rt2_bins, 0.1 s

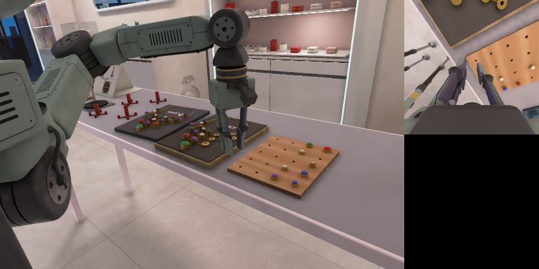R 559 -227 74, 0 1 -100, 65 -76 -1, 23. Base. Camera 23 -373 346, 85 35 -40, 35 -93 -9

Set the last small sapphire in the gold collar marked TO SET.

0 122 111 128 127 128 136 207 128 128 128
